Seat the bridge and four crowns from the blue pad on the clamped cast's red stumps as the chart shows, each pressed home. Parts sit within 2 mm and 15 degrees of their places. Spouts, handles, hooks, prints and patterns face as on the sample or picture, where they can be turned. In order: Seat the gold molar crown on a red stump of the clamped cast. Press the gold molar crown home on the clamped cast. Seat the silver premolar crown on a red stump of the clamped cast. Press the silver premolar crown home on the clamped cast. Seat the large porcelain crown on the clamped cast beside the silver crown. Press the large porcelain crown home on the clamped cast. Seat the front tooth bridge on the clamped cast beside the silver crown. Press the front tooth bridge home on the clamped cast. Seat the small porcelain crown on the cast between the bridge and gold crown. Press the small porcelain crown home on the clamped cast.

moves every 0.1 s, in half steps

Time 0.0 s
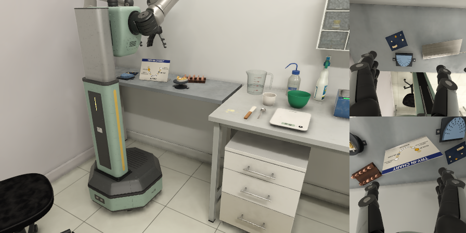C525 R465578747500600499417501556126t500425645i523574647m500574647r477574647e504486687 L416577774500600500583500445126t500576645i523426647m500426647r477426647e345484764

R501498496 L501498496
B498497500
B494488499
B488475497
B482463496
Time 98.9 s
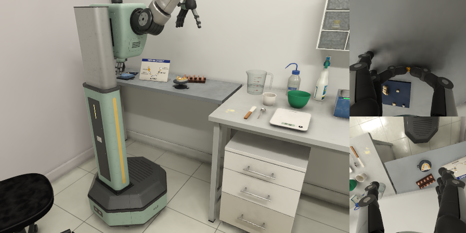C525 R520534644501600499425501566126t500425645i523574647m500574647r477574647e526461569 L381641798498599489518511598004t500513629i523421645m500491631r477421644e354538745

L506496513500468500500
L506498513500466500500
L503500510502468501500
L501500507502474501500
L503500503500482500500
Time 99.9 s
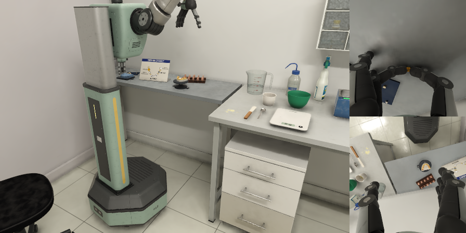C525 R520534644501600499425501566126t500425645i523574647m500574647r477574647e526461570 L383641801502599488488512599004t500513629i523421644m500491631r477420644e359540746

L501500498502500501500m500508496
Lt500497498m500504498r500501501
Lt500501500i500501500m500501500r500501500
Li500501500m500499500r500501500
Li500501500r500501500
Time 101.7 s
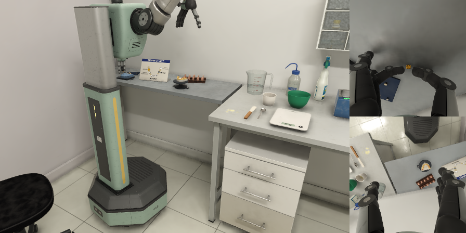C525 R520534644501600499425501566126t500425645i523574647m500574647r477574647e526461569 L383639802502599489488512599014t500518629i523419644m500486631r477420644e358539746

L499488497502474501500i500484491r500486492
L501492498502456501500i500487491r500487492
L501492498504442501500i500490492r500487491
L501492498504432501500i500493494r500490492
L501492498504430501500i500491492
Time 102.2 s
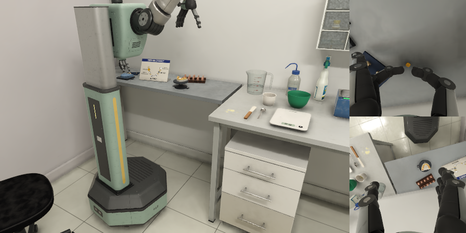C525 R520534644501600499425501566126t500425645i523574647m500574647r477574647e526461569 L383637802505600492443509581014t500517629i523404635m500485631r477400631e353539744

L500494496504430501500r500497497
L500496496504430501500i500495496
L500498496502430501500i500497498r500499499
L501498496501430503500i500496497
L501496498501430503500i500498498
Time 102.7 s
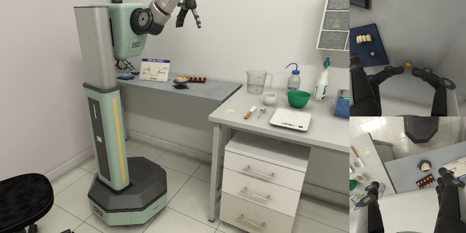C525 R520534644501600499425501566126t500425645i523574647m500574647r477574647e526461569 L383637802507600498405507530014t500517629i523398630m500485631r477398629e347540742

L501496498501432503500
L500498496501440503500
L500498496501452503500
L501498498502472501500e501494503
hold
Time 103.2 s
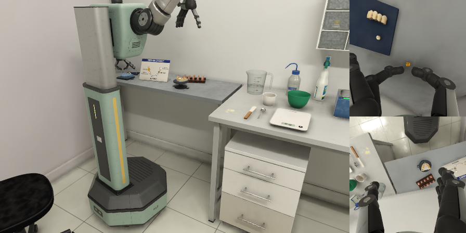C525 R520534644501600499425501566126t500425645i523574647m500574647r477574647e526461569 L383637802505600501401505488014t500517629i523397629m500485631r477398629e345540741

L499496497500498500500
hold
hold
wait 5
L503506497500498500500
L505514498
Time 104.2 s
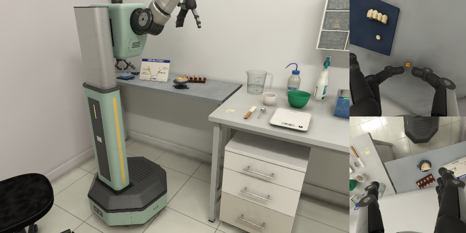C525 R520534644501600499425501566126t500425645i523574647m500574647r477574647e526461569 L383638802505600501401505487014t500517629i523397629m500485631r477398629e345540741

L503516497
L501512496
L501508496
L501506498
L501504498
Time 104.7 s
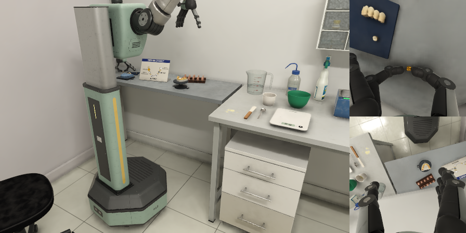C525 R520534644501600499425501566126t500425645i523574647m500574647r477574647e526461569 L384641802505600501401505487014t500517629i523397629m500485631r477398629e346542742

L499502497
L499500497
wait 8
L499500497
hold
L501500496
L501498498
hold
hold
hold
hold
Lt500501501
Lt500497501m500504500
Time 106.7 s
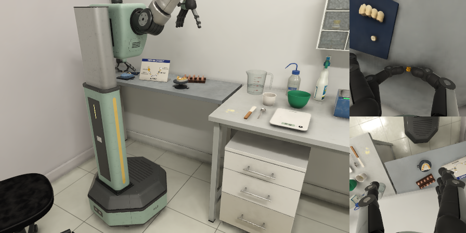C525 R520534644501600499425501566126t500425645i523574647m500574647r477574647e526461570 L384642802505600501401505487013t500516629i523397629m500485631r477398629e347542742

L501498496t500495501m500505500
Lt500495500m500505500
Lt500496500m500506500
L499498497t500501500m500501499
Lt500499498i500502502m500505496r500501501
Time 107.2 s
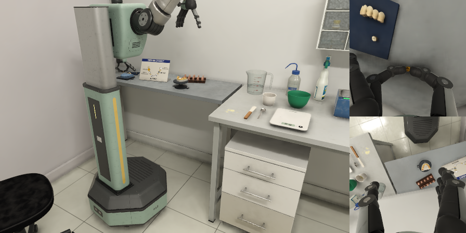C525 R520534644501600499425501566126t500425645i523574647m500574647r477574647e526461570 L384642802505600501401505487005t500513629i523397629m500490631r477398629e347542742

L499496497t500498498i500505504m500505496r500503503
L501490498t500497498i500506505m500505498
L501480498t500496498m500505498r500505504
L501472498i500506505m500506498r500506505
L500472496t500495498i500506505m500507497r500506505
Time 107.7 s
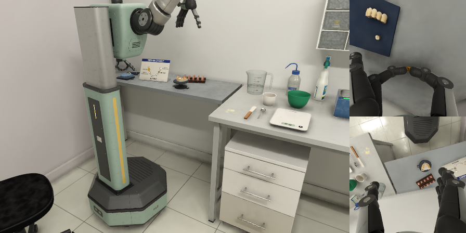C525 R520534644501600499425501566126t500425645i523574647m500574647r477574647e526461569 L384638802505600501401505487004t500513629i523404635m500491631r477404634e346541741

L501476496t500495497i500506504m500508496r500506505
L501482498t500494497i500502502m500509495r500507505
hold
Lt500493496i500504502m500511494r500503502
Lt500492495i500504502r500503502
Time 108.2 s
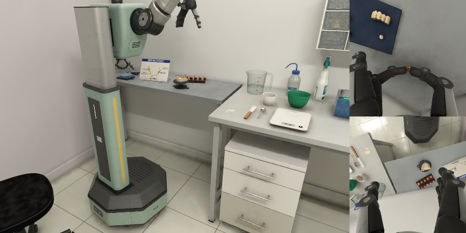C525 R520534644501600499425501566126t500425645i523574647m500574647r477574647e526461569 L384635802505600501401505487004t500513629i523410639m500491631r477411640e345539741

Li500504503m500512493r500504502
Li500506503
Lr500503502
L499488487i500502501r500505502
L498474467i500504502
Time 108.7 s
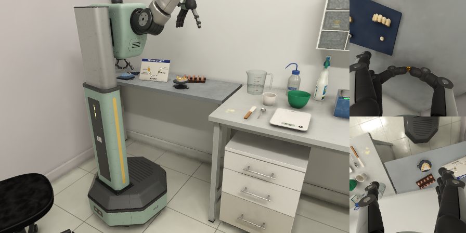C525 R520534644501600499425501566126t500425645i523574647m500574647r477574647e526461569 L384634800505600501401505487004t500513629i523416642m500491631r477417643e344539741

L500462442500508500500
L505454418500522500500r500504502
L515456405500540500500
L526464403498558499500
L536474405498568499500
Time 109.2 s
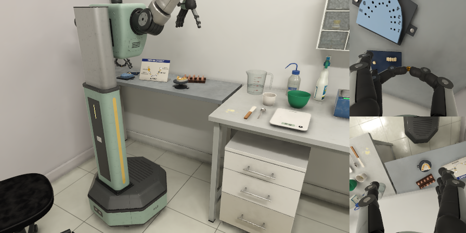C525 R520534644501600499425501566126t500425645i523574647m500574647r477574647e526461569 L387624778505600500403505522004t500513629i523420644m500491631r477422645e330533734

L544480408498568499500i500502500
L552484409498570499500
L557486413498570499500
L565490414498570499500
L569490420498568499500e545510529
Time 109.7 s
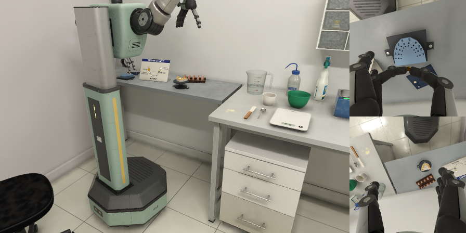C525 R520534644501600499425501566126t500425645i523574647m500574647r477574647e526461570 L402621754504600496436505577004t500513629i523422645m500491631r477423645e331533735

L574490422500570500500e558508534
L575490427500570500500e569500538
L579492426498570499500e582490542
L580490431498568499500e595478542
L583488434498568499500e603470539
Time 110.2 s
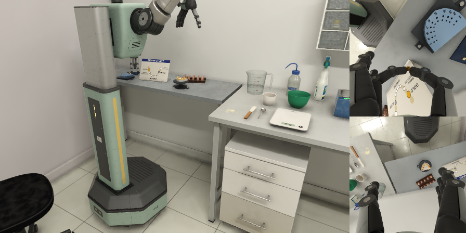C525 R520534644501600499425501566126t500425645i523574647m500574647r477574647e526461570 L423619735500600495496505600004t500513629i523422645m500491631r477423645e350531745

L584488437500570500500e615460535
L585488439500570500500e623452526
L585488444500568500500e628440515
L587488444498568499500e631438501
L588488447498568499500e627454490
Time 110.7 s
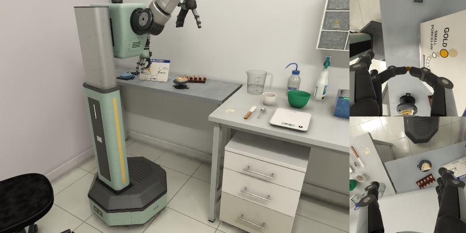C525 R520534644501600499425501566126t500425645i523574647m500574647r477574647e526461570 L447616720497600496558505582004t500513629i523422645m500491631r477423645e384517750

L590486448500570500500e624474481
L592486448500570500500e618476474
L592486448499570497500e614464462
L592486453499568497500e607464454
L592486453499570497500e603476447
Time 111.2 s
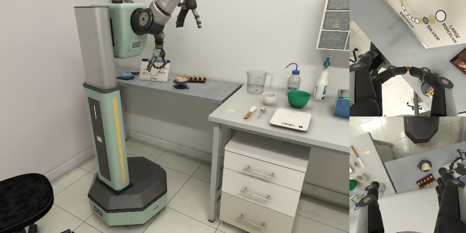C525 R520534644501600499425501566126t500425645i523574647m500574647r477574647e526461569 L472613706495600499595505530004t500513629i523422645m500491631r477423645e415508741

L590490454500568500500
L591492455500562500500
L593494456501552498500
L584498458499536497500
L571504462
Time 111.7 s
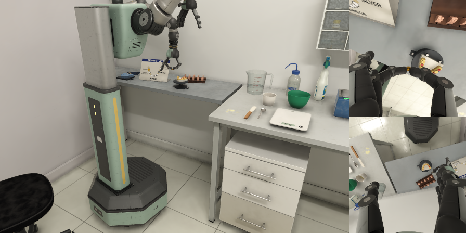C525 R521534644501600499425501566126t500425645i523574647m500574647r477574647e526461569 L496611694494600501598506483004t500513629i523422645m500491631r477423645e439506725

L553508470
L535508477
L518504488
L504502495
L498500499
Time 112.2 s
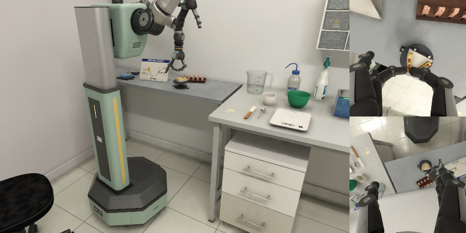C525 R520534644501600499425501566126t500425645i523574647m500574647r477574647e526461570 L503613690495600501598505483004t500513629i523422645m500491631r477423645e446509718

hold
hold
hold
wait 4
L495498502
hold
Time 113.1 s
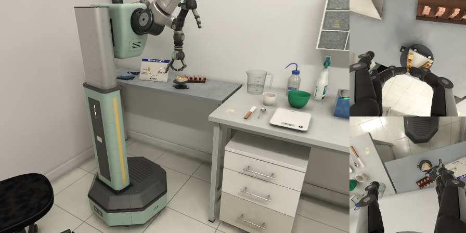C525 R521534644500600499425501566126t500425645i523574647m500574647r477574647e526461569 L503613690495600501599505484004t500513629i523422645m500491631r477423645e446509718

hold
hold
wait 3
L501514498500504500500
L503528497500506500500
L501528496500506500500
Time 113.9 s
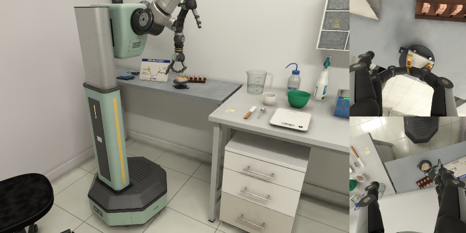C525 R520534644500600499425501566126t500425645i523574647m500574647r477574647e526461569 L504617690495600501598505481004t500513629i523422645m500491631r477423645e447511717

L501518498
L498508499500502500500
hold
hold
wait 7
L496504499
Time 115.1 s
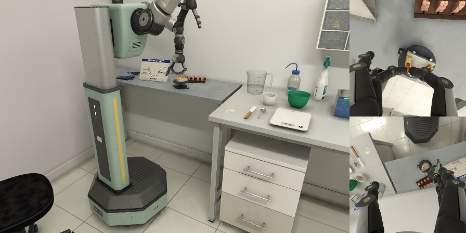C525 R520534644500600499425501566126t500425645i523574647m500574647r477574647e526461569 L504619690494600501598506480004t500513629i523422645m500491631r477423645e448513717

L495510496
L495510496
L496506499501502498500
L497504501
L497504501
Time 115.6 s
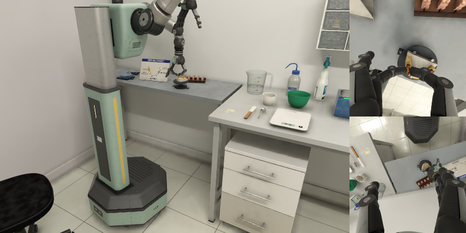C525 R521534644500600499425501566126t500425645i523574647m500574647r477574647e526461569 L504621689495600501598505479004t500513629i523422645m500491631r477423645e448514717

L497504501
Lt500491494i500500501m500511494
L496500499
hold
hold
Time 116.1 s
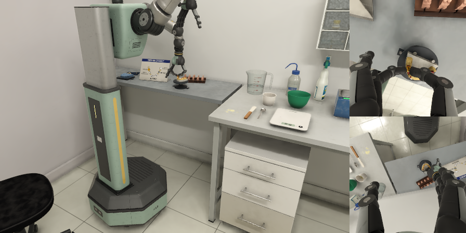C525 R521534644500600499425501566126t500425645i523574647m500574647r477574647e526461569 L504622689495600501598505479004t500512629i523422645m500491631r477423645e448515717

hold
hold
hold
hold
L498500499
hold
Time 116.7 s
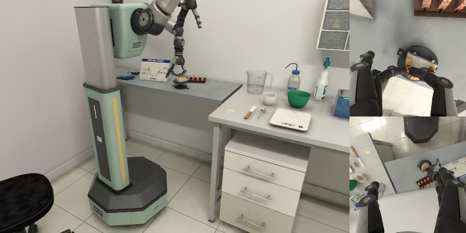C525 R520534644500600499425501566126t500425645i523574647m500574647r477574647e526461569 L504622689495600501598505479004t500512629i523422645m500491631r477423645e448515717

L497502501
L497504501
L498504499
L498502499t500492495m500513493
L498502499
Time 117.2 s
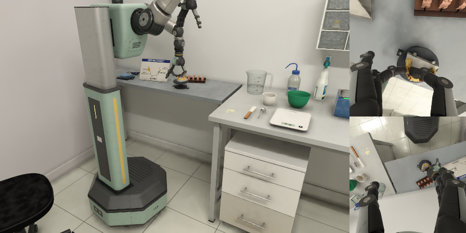C525 R520534644500600499425501566126t500425645i523574647m500574647r477574647e526461569 L504623689495600501598505479004t500512629i523422645m500491632r477423645e448515717

hold
hold
hold
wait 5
Lt500496497m500507496
Lt500501500m500501500
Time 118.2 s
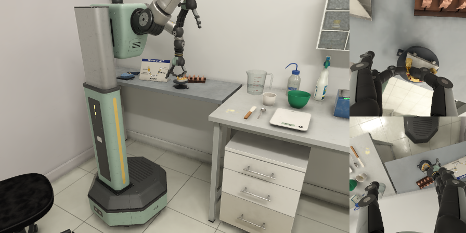C525 R520534644500600499425501566126t500425645i523574647m500574647r477574647e526461569 L504624689495600501598505479004t500512629i523422645m500491632r477423645e449516717

Lm500499500
hold
L497500501t500502500m500498500
L496500500t500502500
Lt500505500i500498499m500494500r500498499
Li500487493r500487493
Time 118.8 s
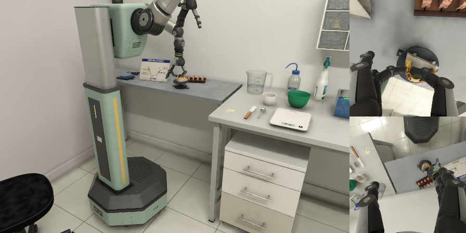C525 R521534644500600499425501566126t500425645i523574647m500574647r477574647e526461569 L504624689495600501598505479009t500515629i523422645m500488632r477422645e448516717

Lt500503500i500486492m500496499r500486492
Li500486492r500486492
Li500489492r500487491
Li500490492r500489492
Li500492493r500493494
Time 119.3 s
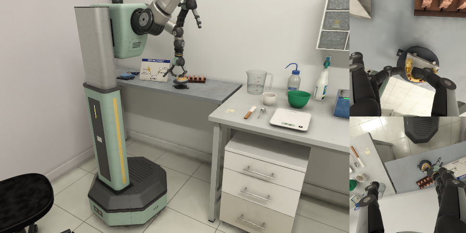C525 R520534644500600499425501566126t500425645i523574647m500574647r477574647e526461569 L504624689495600501598505479016t500517629i523403634m500484631r477402633e448516717

Lr500496496
L498496499r500498498
L498492499r500496496
L498488499r500496496
L496488500
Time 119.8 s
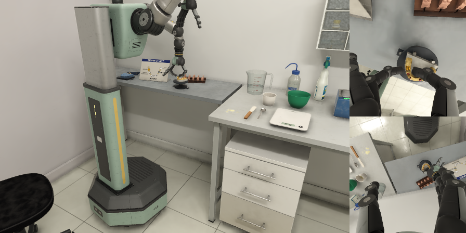C525 R521534644500600499425501566126t500425645i523574647m500574647r477574647e526461569 L504623689495600501598505479016t500518629i523398629m500484631r477400632e448515717

L493488501r500496496
L488490502r500496496
L484494502
L480498503
L483500504e497494503
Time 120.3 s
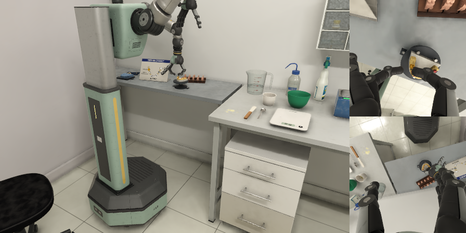C525 R520534644500600499425501566126t500425645i523574647m500574647r477574647e526461569 L501621690495600501598505479016t500518629i523398629m500484631r477401632e446513719

L488502502
L494504500
L496508499
L498508499
L498506499
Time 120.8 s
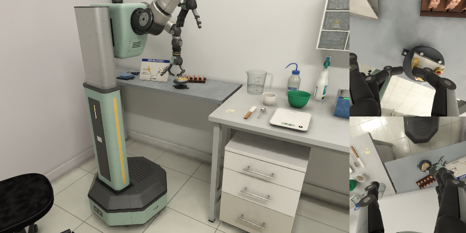C525 R521534644500600499425501566126t500425645i523574647m500574647r477574647e526461569 L500623690495600501598505479016t500517629i523398629m500484631r477401632e446513719

L497506501
L496508500t500500501
L496510500
L495512502t500501502
L493512501
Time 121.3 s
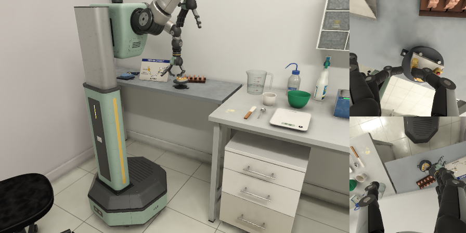C525 R520534644501600499425501566126t500425645i523574647m500574647r477574647e526461570 L501623690496600501598504479014t500516626i523398629m500484631r477401632e446514719

L493512501t500502504
Lt500503505
hold
Lt500504506
Lt500505506
Lt500505507
L493504501t500504504m500501500r500497497
L493492501t500501501i500501501m500504498r500497498
L493482501t500497499i500504504m500508496r500501500
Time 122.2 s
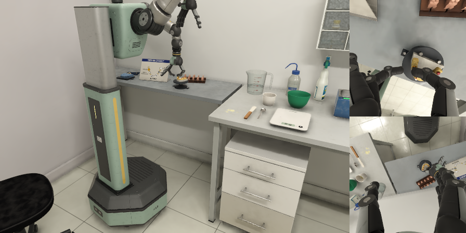C525 R520534644500600499425501566126t500425645i523574647m500574647r477574647e526461570 L500623690496600501598504479014t500517629i523398629m500485630r477401632e446514719

L496472500t500493497i500506505m500512494r500503503
L491466507500490500500i500506505r500506505
L478468522500472500500t500502502i500497497m500495504r500495496
L468464541499454502500
L460456557499440502500t500504502m500492504r500495495
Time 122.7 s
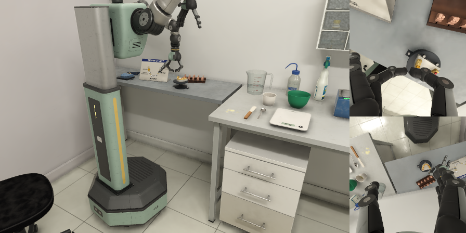C525 R520534644500600499425501566126t500425645i523574647m500574647r477574647e526461569 L497614695495600500600505498006t500514628i523400631m500490629r477400631e440510724

L456454566500432500500r500498498
L455454568500428500500r500499499e435478545
L455456570502428501500e436466535
L457456569502430501500e439468529
L456458573500428500500e433478532
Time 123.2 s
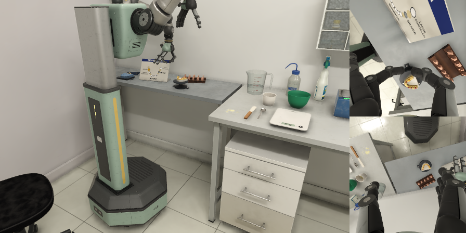C525 R520534644500600499425501566126t500425645i523574647m500574647r477574647e526461569 L485602714496600497580505560011t500515629i523398629m500486630r477397629e422503736

L454464572500430500500e434474525
L451468573500430500500e435478521
L451468573500430500500e435490521
L449472574499428502500e434496521
L448476572500430500500e442486511
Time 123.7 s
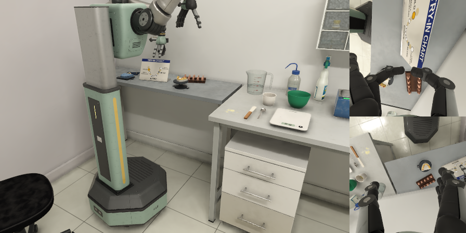C525 R520534644500600499425501566126t500425645i523574647m500574647r477574647e526461569 L473594734499600495526505597011t500515629i523398629m500486630r477397629e403498743

L446482571502430501500e440488510
L441486571502428501500e439502512
L438494570500428500500e438516514
L436500567500430500500e439518512
L433508564502430501500e442520509
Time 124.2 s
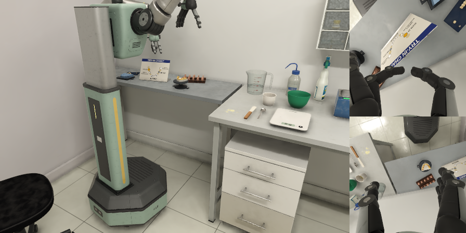C525 R520534644501600499425501566126t500425645i523574647m500574647r477574647e526461569 L458591753503600495460506592011t500515629i523398629m500486630r477397629e385499746

L433518559502430501500e443524507
L433526555500428500500
L432534552500428500500
L433542549502428501500
L436550546502428501500
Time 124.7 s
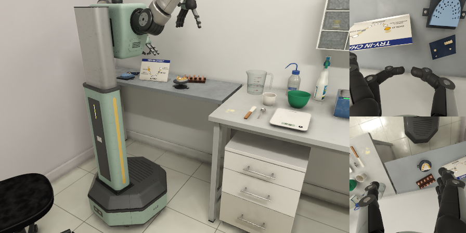C525 R520534644501600499425501566126t500425645i523574647m500574647r477574647e526461569 L440599769505600498412505546011t500515629i523398629m500486630r477397629e369507748

L442554542500430500500
L443558540500430500500e472530500
L447560535502430501500e478536500
L449564536502430501500
L452570534502428501500
